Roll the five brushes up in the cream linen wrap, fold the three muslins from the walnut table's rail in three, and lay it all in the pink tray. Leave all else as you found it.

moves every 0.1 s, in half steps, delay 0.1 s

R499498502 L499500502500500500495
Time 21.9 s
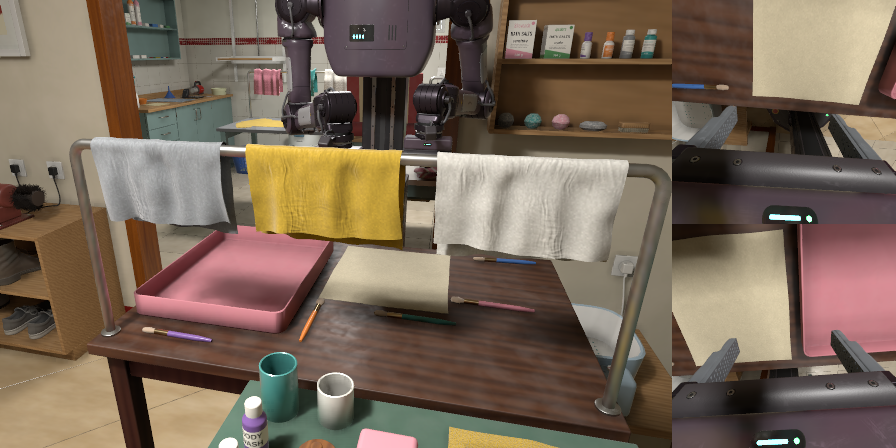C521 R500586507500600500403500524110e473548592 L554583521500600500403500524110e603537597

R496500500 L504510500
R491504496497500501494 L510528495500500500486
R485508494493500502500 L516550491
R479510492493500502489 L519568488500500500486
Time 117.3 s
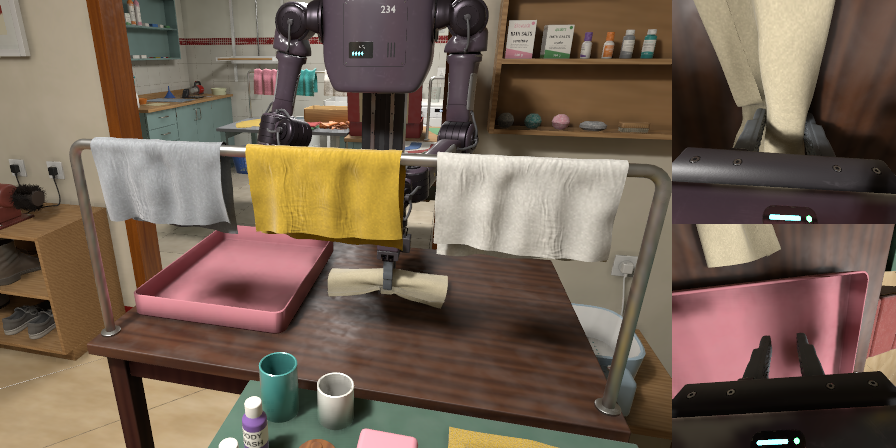C521 R470598492492594467477466409029e457556595 L529630488500600499524501597043e582558560

hold
L500504504500500500493
L502504505
L502502505502500501493
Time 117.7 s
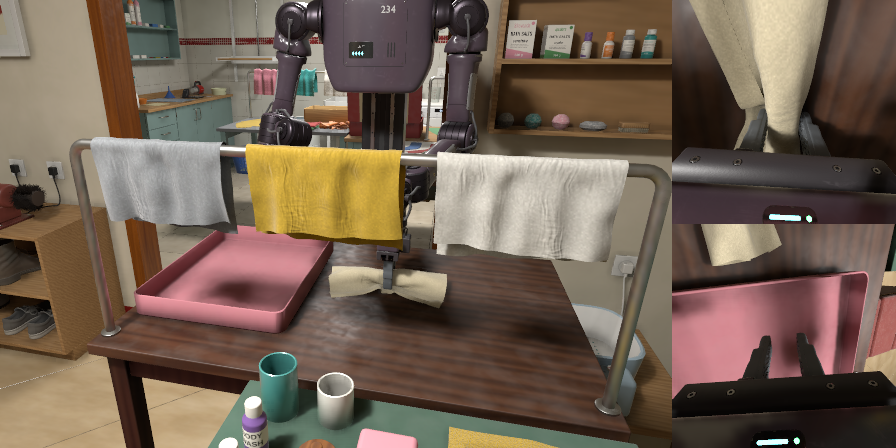C521 R470598492492594467477466409029e457556595 L529630488500600499524501597031e582558560

hold
L501504503501500498496
hold
L501502503500500500493
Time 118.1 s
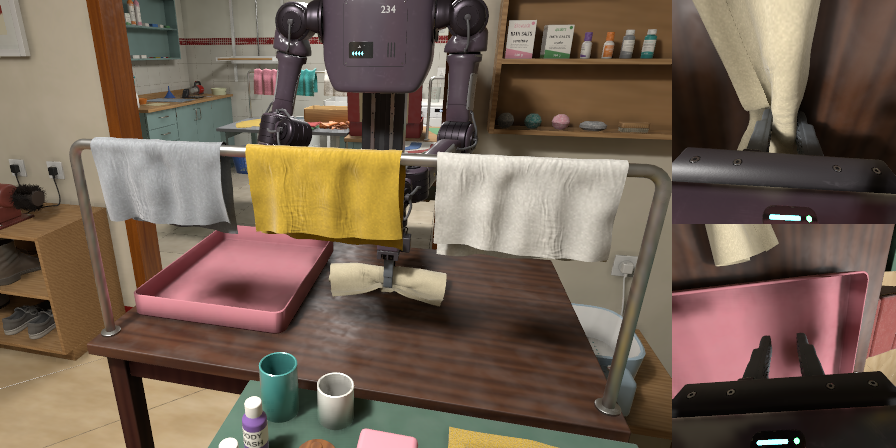C521 R470598492492594467477466409029e457556595 L529630488500600500524500597025e582558560

hold
L502504501500500500493
L503504503500500500504
hold
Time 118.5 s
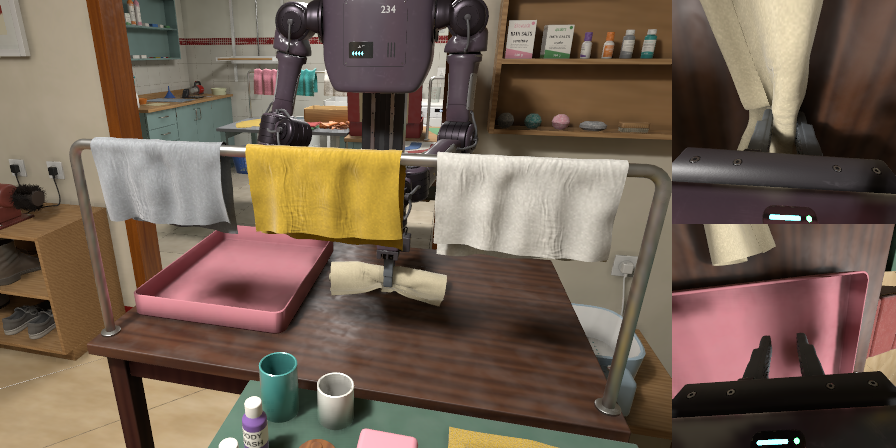C521 R470598492492594467477466409029e457556595 L529629488500600500524500597024e582558560

hold
L503502503
hold
L501504503
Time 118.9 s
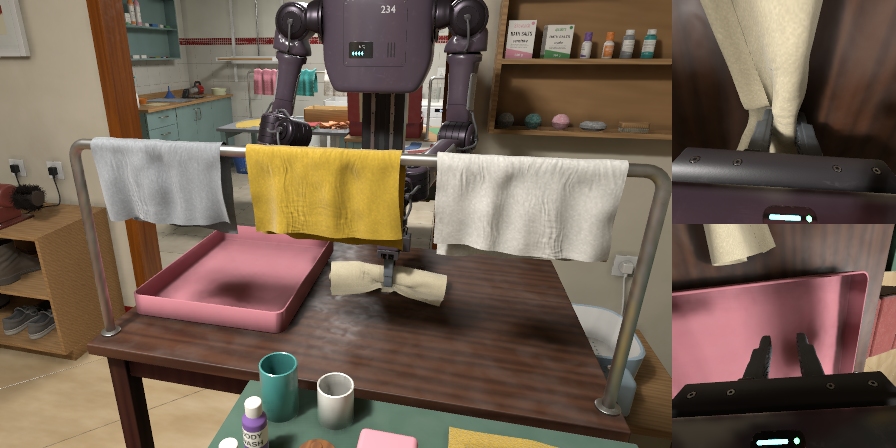C521 R470598492492594467477466409029e457556595 L530629488500600500524501597024e582558560

hold
hold
hold
L502502501
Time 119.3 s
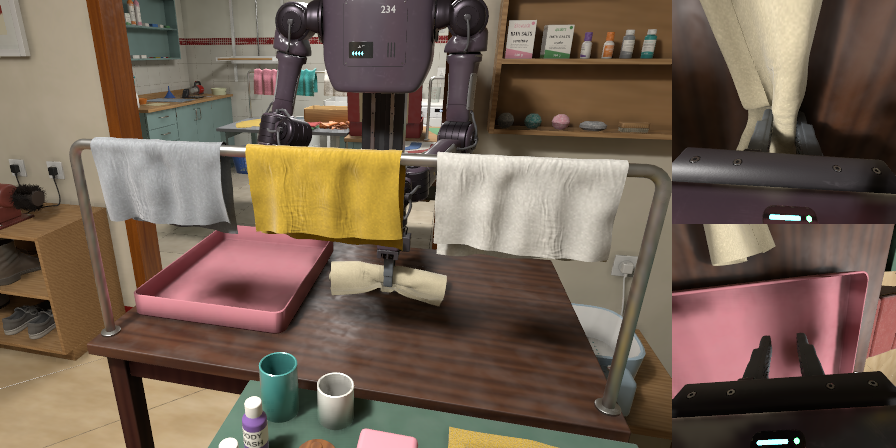C521 R470597492492594467477466409029e457556595 L530629488500600500524500597024e582558560

hold
L502504501
hold
hold
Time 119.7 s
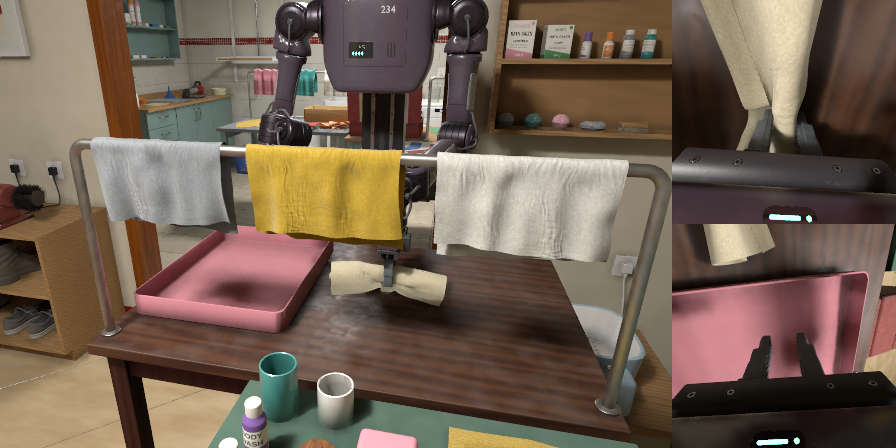C521 R470598492492594467477466409029e457556595 L530629488500600500524500597024e582558560

hold
hold
hold
hold
